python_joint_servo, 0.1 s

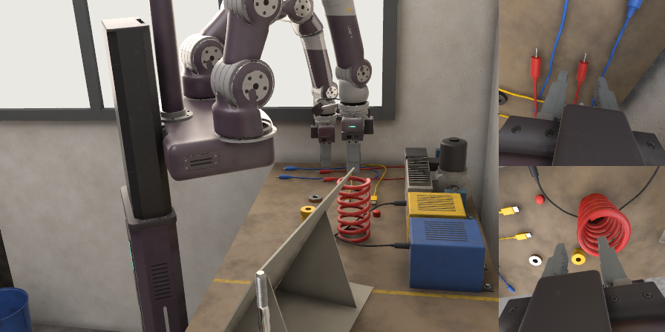R joints -13 13 37 115 1 15 42, 341 -124 961, 0 0 -100, -50 -86 -1, 44. L joints 12 50 29 87 -1 15 151, 435 266 825, -1 0 -100, 32 95 0, 38. Torso joints 783. Base. Camera -233 -1297 1450, 24 91 -35, 96 -28 -7
right.servo_j([-0.225, 0.231, 0.640, 2.003, 0.016, 0.262, 0.736])
right.gripper.move(0.044)
left.servo_j([0.202, 0.879, 0.498, 1.520, -0.010, 0.255, 2.628])
left.gripper.move(0.038)
torso.move(0.783)
base.move(0.000, 0.000, 0.000)

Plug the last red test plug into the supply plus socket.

right.servo_j([-0.225, 0.231, 0.641, 2.002, 0.016, 0.261, 0.736])
left.servo_j([0.203, 0.935, 0.505, 1.485, -0.014, 0.222, 2.630])
